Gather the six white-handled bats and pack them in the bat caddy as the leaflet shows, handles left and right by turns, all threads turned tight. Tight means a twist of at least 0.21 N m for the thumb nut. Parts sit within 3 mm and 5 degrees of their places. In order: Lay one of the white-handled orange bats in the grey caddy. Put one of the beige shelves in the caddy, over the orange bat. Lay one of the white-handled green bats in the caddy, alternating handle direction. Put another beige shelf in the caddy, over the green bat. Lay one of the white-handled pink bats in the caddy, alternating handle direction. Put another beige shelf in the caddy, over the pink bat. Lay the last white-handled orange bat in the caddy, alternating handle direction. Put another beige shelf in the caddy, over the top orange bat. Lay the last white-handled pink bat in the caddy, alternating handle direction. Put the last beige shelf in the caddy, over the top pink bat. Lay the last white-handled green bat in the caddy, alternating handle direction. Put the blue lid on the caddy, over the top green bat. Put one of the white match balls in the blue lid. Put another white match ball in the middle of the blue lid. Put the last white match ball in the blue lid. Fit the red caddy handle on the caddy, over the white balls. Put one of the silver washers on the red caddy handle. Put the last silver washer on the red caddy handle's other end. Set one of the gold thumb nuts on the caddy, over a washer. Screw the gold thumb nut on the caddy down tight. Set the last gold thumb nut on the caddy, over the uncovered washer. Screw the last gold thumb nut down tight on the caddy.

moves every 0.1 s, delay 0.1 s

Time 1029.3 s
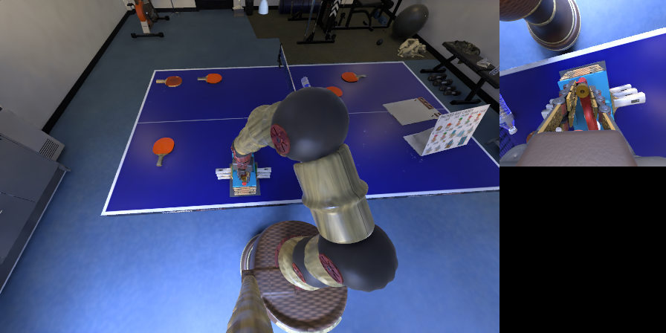C560 R492705347500600500402500520026e523550293 E497560

R502499499500554500500
R502499498500555501500
R502499498500555501500
R502499498500555500500
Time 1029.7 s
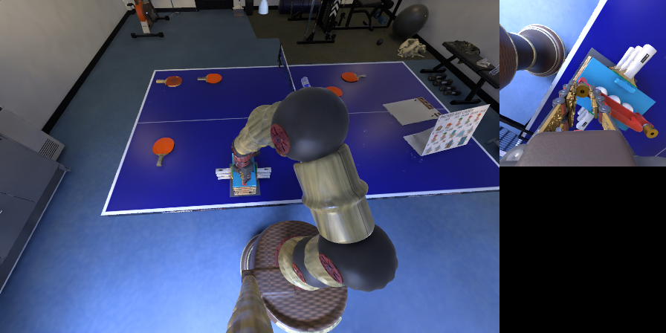C560 R493705347500600500444500583026e523550293 E497560

R502499498500555500500
R502499498500555500500
R502499498500554500500
R501499498500554500500
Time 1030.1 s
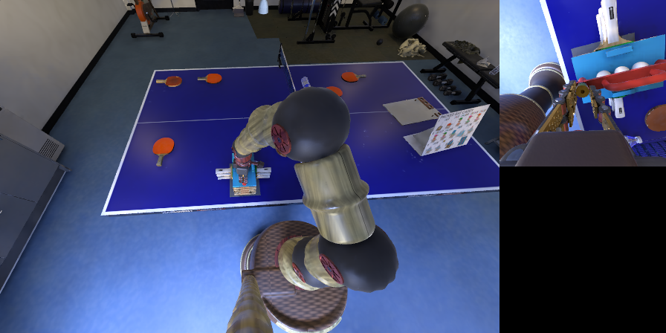C560 R493705347500600500522500598026e523550293 E497560

R501499498500554500500
R501499498500554501500
R501499499500554501500
R501499499500555501500
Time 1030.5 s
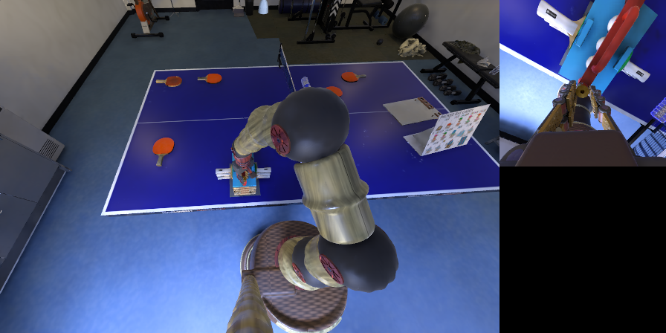C560 R492705347500600501586500551026e523550293 E497560

R501499499499555501500
R501499499500554501500
R501499499500554501500
R501499499500554501500
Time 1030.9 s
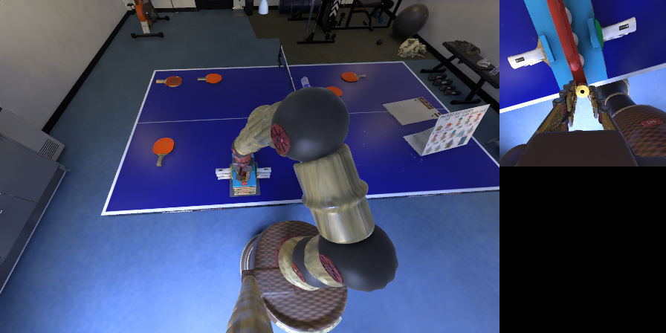C560 R493705347500600500596500473026e523550293 E497560

R501499499500554500500
R501499499500554500500
R501499499500554500500
R501499499501554500500
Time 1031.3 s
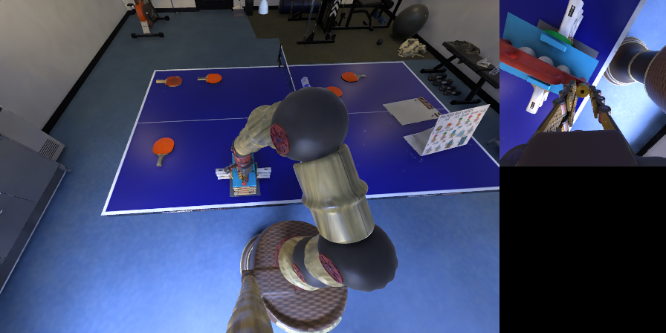C560 R493705347500600500547500412026e523550293 E497560

R501499500501554500500
R501499500500550501500
R502499500500540501500
R502499500500527500500
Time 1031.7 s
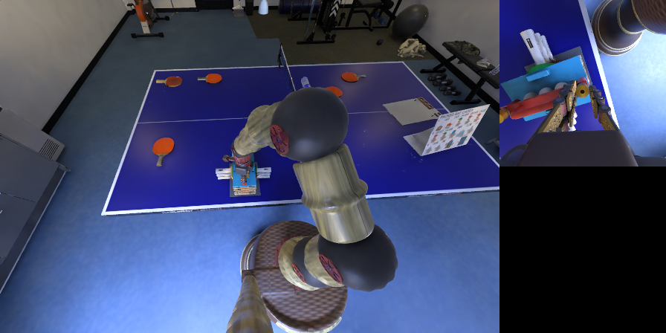C560 R493705347500600500470500405026e523550294 E497560

R502499500500513499500
hold
R502499499501500500500
hold
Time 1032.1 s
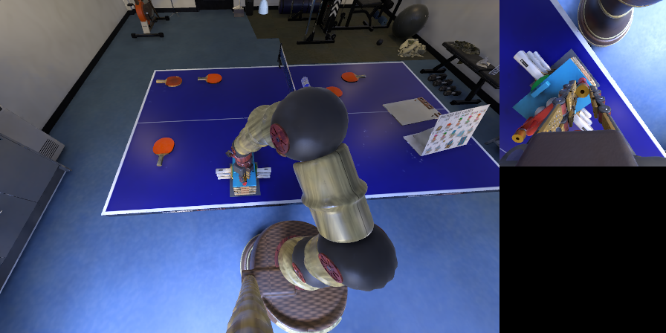C560 R493705347500600500447500415026e523550294 E497560

hold
R501498499500500500500
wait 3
R501498499500500500510
hold
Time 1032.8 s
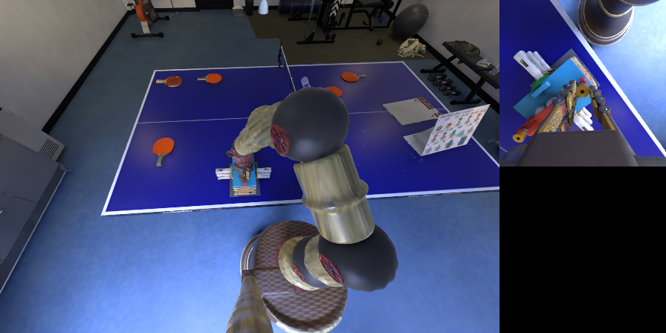C560 R492705347500600500447500415026e523550293 E497560

hold
hold
hold
hold
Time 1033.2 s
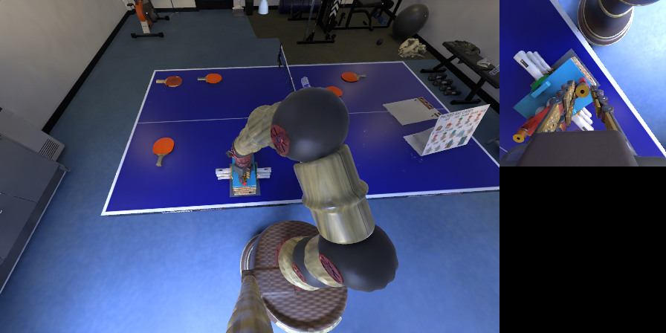C560 R492705347500600500447500415036e523550293 E497560

R501499499500497500500
R502499499500487500500
R502499500500475500500
R501498500501461500500
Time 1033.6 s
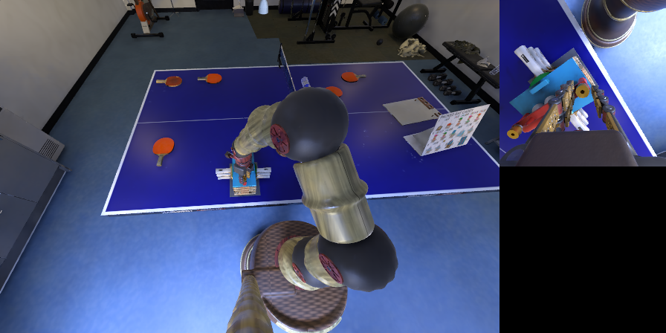C560 R493705347500600500459500409036e523550293 E497560

R501498499501451500500
R501498498500447500500
R501499499500446500500
R501499499500446500500
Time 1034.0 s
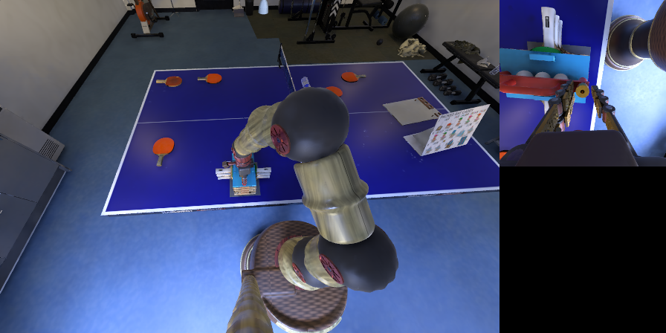C560 R492705347500600500529500404036e523550293 E497560

R502498499500446499500
R502498499500446499500
R501498499500445500500
R501499499500445500500
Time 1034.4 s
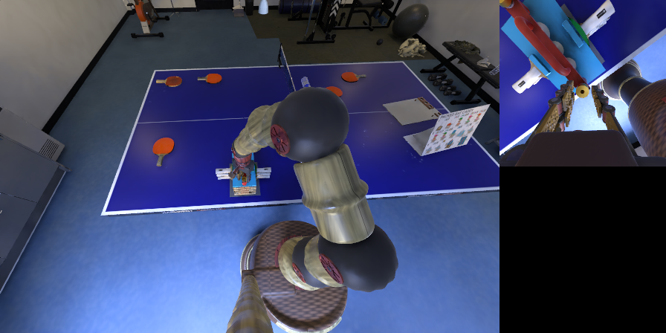C560 R493705347500600500590500456036e523550293 E497560

R501498499500446500500
R501498499500446500500
R501498499500446500500
R501499499500446500500
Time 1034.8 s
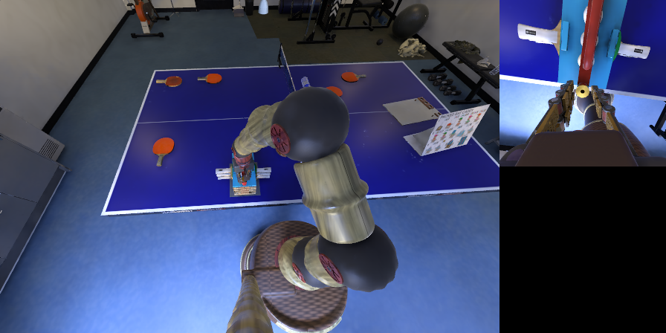C560 R492705347500600500594500535036e523550293 E497560

R501499499500446500500
R501499499500446500500
R501498499500446500500
R501498499501446500500
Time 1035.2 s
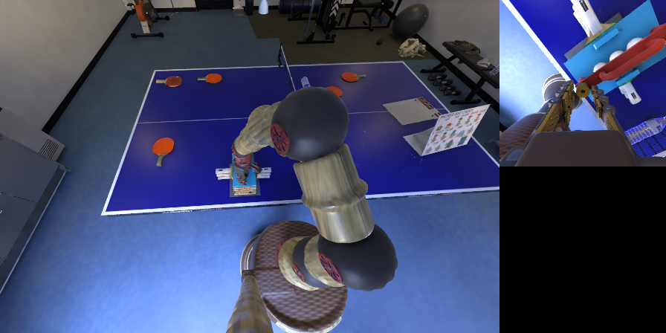C560 R492705347500600500539501592036e523550293 E497560

R501498499501446500500
R501499499500446500500
R501499499500446500500
R501498499500446500500
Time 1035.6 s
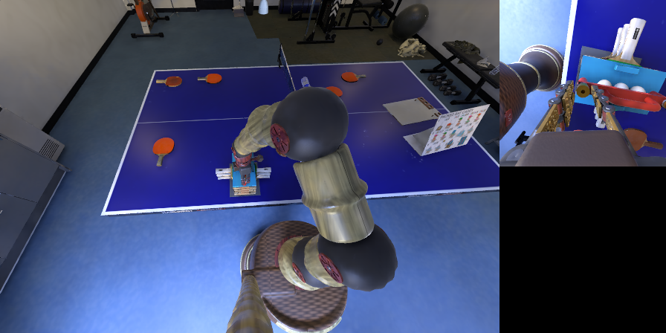C560 R492705347500600500460500592036e523550294 E497560

R501498499500446500500
R501498499501446500500
R501499499501448500500
R501498499500458500500
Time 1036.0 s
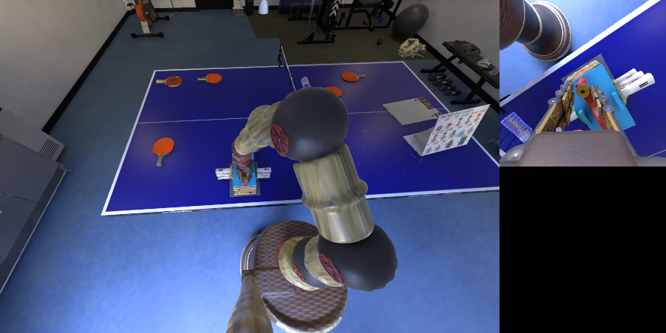C560 R492705347500600500406500534036e523550293 E497560

R501498499500471500486
R501498499500485500500
hold
hold
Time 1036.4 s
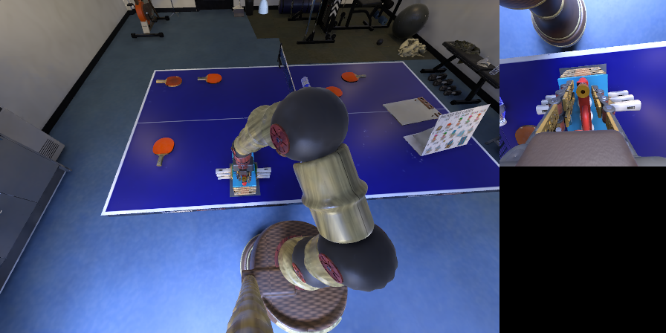C560 R492705347500600500400500498036e523550293 E497560

hold
hold
hold
R502499499500500500492
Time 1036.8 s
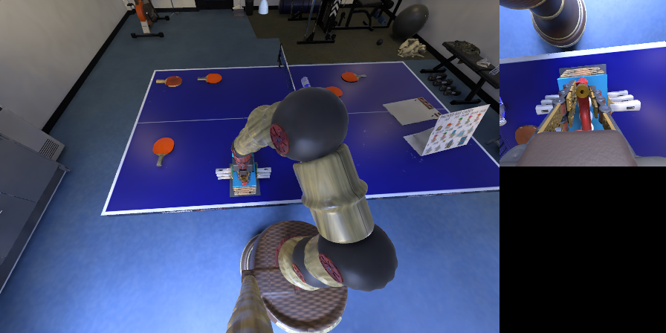C560 R492705347500600500400500498026e523550293 E497560

R502499499500503500500
R502499499500512500500
R502499499500525500504
R502499499500539500500
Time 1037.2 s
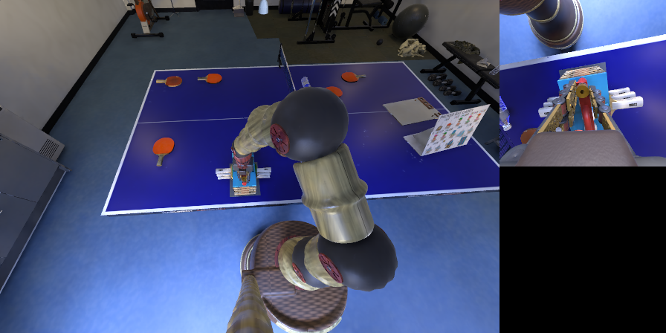C560 R492705347500600500401500511026e523550293 E497560

R502499499500549500500
R502499499500554500500
R502499499500555500500
R502499499500555500500
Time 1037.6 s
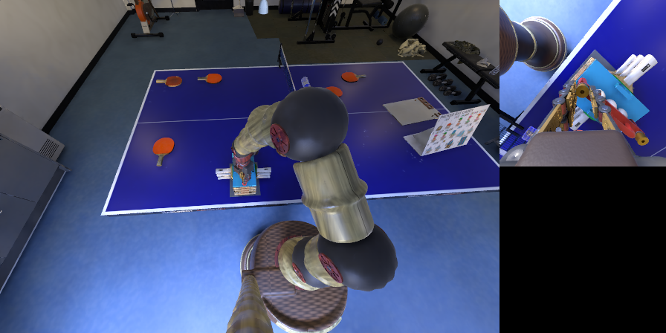C560 R492705347500600500433500574026e523550293 E497560

R502499499500555500500
R502499498500555500500
R502499498500555500500
R502499498500555500500
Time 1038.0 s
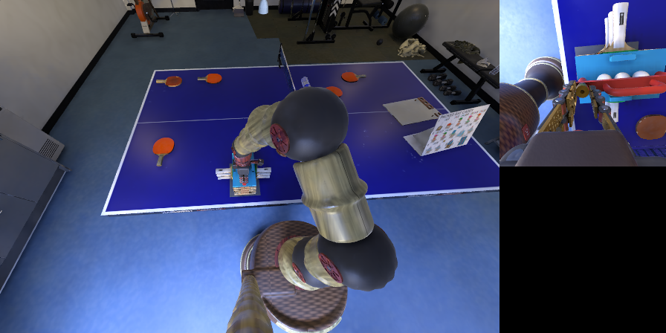C560 R492705347500600500507500600026e523550293 E497560

R502499498500555500500
R502499498500555501500
R502499498500555501500
R501499498500554500500
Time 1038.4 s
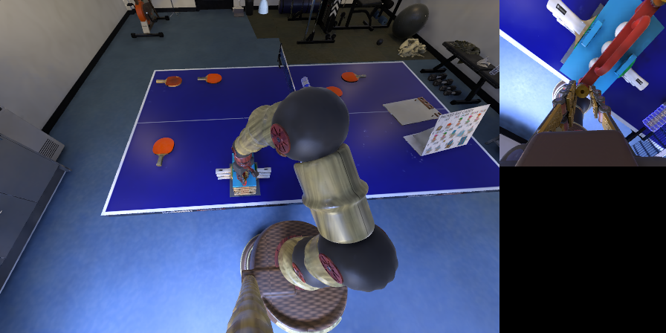C560 R493705347499600500578500563026e523550293 E497560

R501499498500554500500
R501499499500554500500
R501499499500554501500
R501499499500554501500
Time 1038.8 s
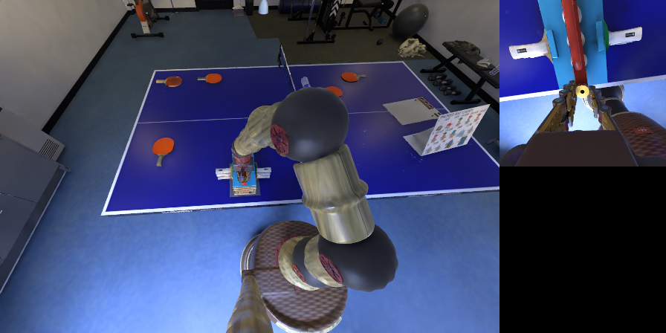C560 R492705347500600501599500487026e523550293 E497560

R501499499500554501500
R501499499500554501500
R501499499500555501500
R501499499500555500500
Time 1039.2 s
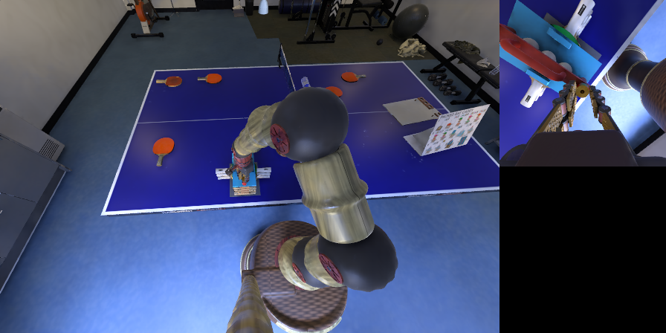C560 R493705347500600500559500419026e523550293 E497560

R501499500500554500500
R501499500500554500500
R501499500500552500500
R501499500500542500500
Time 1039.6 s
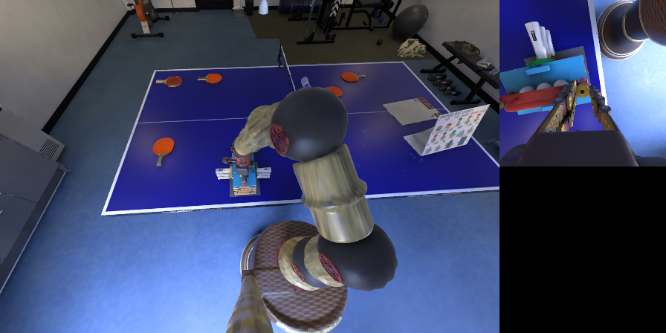C560 R493705347501600500482500402026e523550294 E497560

R502499500500529500500
R502499500500515500500
hold
hold
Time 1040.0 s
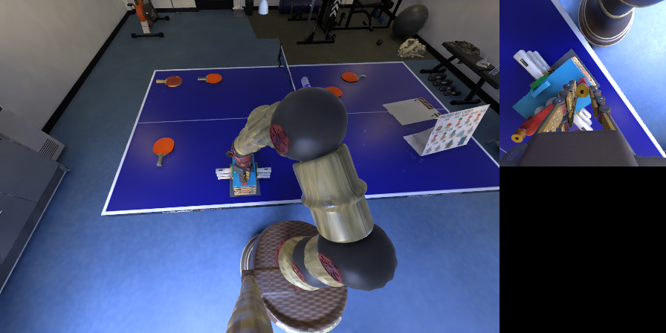C560 R493705347501600500447500415026e523550294 E497560

R501498499500500500500
hold
hold
hold
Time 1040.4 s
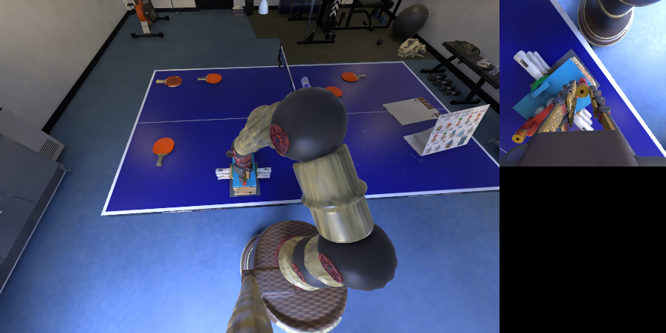C560 R492705347501600500447500415026e523550294 E497560

hold
R501498499500500500510
hold
hold
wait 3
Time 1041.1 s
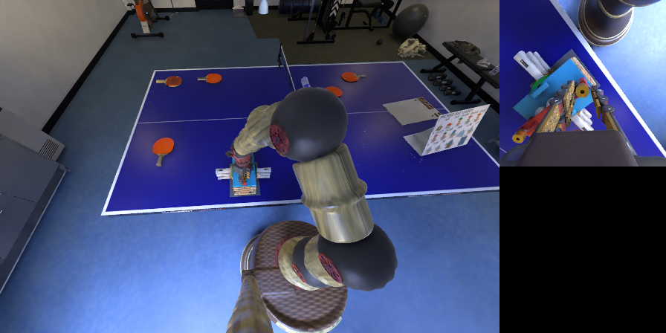C560 R492705347501600500447500415036e523550293 E497560

R501499499500494500500
R502499500501484500500
R502499500501471500500
R502498499500457500500
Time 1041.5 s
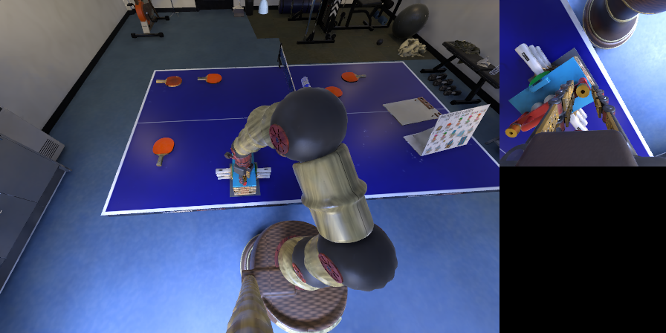C560 R492706347501600501462501408036e523550293 E497560

R501498498500449500500
R501499499500446500500
R501499499500446500500
R501498499500446500500
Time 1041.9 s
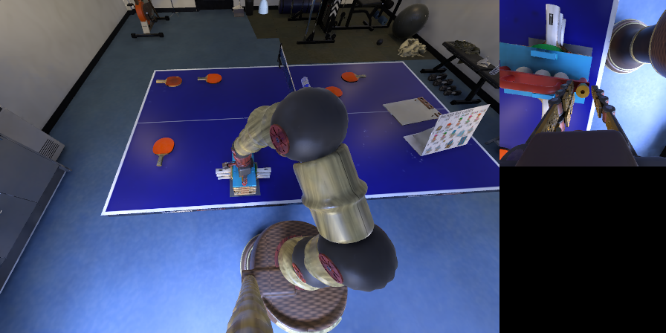C560 R492706347500600501536501407036e523550293 E497560

R501498499500446500500
R502498499500446500500
R502499499500446500500
R501499499500446500500
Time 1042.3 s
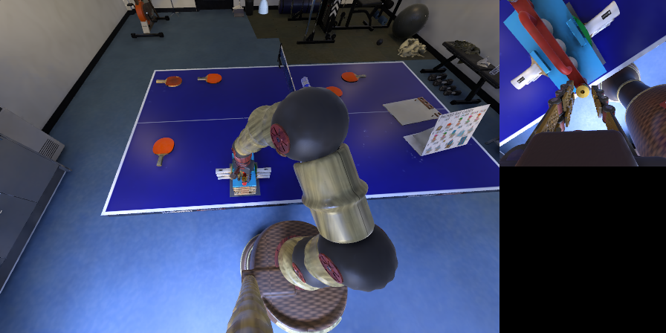C560 R493705347500600501592501462036e523550293 E497560

R501498499500446499500
R501498499500446499500
R501498499500446500500
R501499499500446500500
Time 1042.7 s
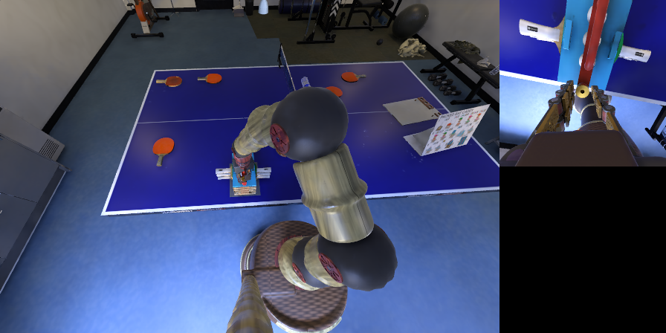C560 R493706347500600500591500541036e523550293 E497560

R501498499500446500500
R501498499500446500500
R501498499500446500500
R501499499500446500500
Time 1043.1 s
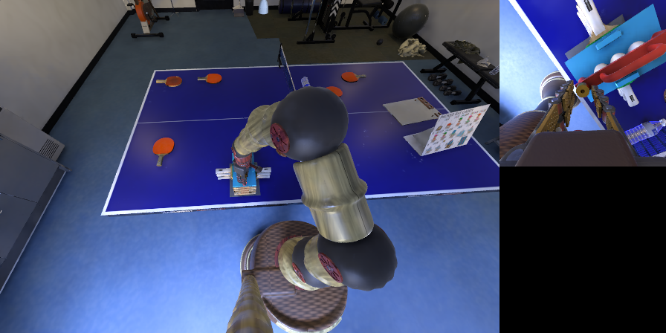C560 R493705347500600500534500594036e523550294 E497560

R501499499501446500500
R501499499501446500500
R501498499500446500500
R501498499500446500500
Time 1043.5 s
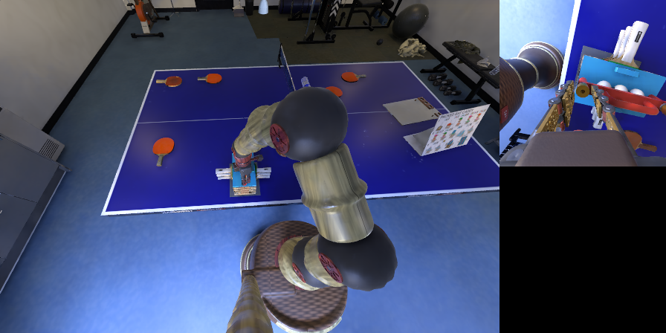C560 R492706347500600500455500589036e523550294 E497560

R501498499500446500500
R501499499500445500500
R501498499500451500500
R501498499500462500500
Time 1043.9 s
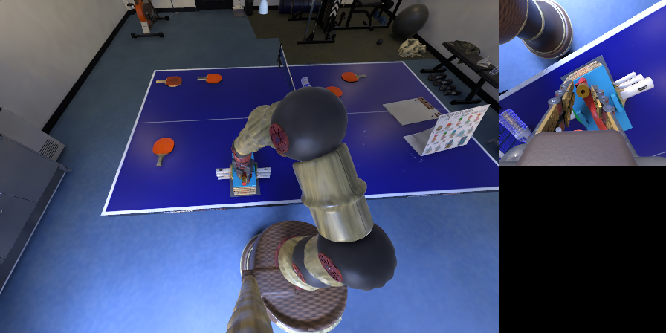C560 R492706347500600500404500529036e523550294 E497560

R501498499500475500485
R501499499500488500500
hold
hold
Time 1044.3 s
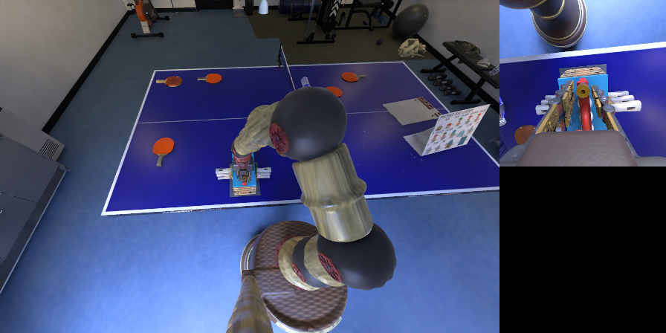C560 R492706347501600500400501498036e523550294 E497560

hold
hold
hold
hold
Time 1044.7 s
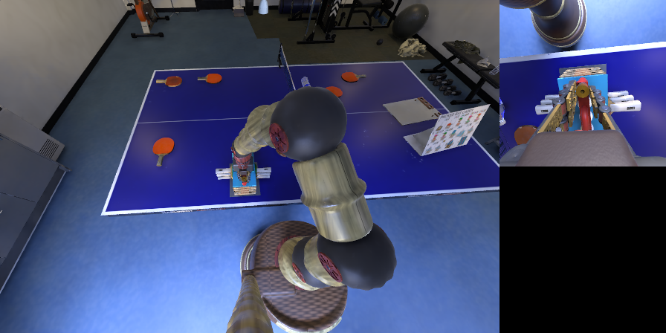C560 R492706347500600500400500498026e523550294 E497560

R502498498500505500493
R502498498500516500504
R502498498500529500500
R502498498500543500500
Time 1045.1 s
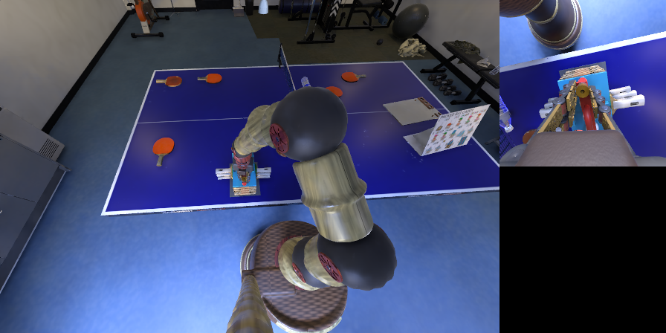C560 R493706347500600500401500514026e523550293 E497560

R502498498500552500500
R502498498500554500500
R501498498500554500500
R501498498500555500500
